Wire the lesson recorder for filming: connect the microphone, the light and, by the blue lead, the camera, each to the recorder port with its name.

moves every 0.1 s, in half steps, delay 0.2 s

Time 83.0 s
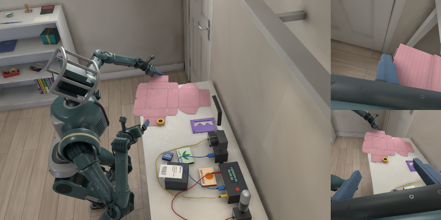C543 R450760512519539590592460497110e428805428 L473837712575564516521500402000e378764668

L476438515
L474422495499500503523
L461420479e414512496
Re497500499 L450428467500498500517e408516491
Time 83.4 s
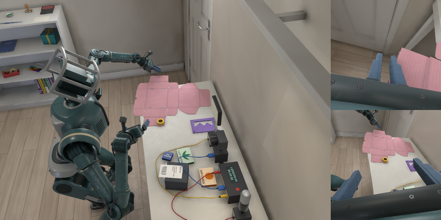C543 R450760512519539590592460497110e428805428 L469827715575564515520500402021e373763669

L442434458500498500500
L436434452501500502515
L439436450500500500500
L442444451500500500509
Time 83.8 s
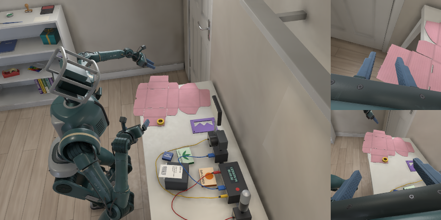C543 R450760512519539590592460497110e428805428 L459811707575564516521500402046e354765667

L452454456
L463466466
L481482481
hold
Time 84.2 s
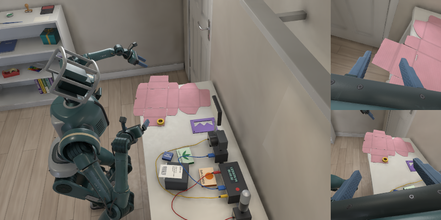C543 R450760512519539590592460497110e428805428 L447799697575564517521501402060e338768661

L502500499
hold
L500500500
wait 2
L500502500
Le503508501
hold
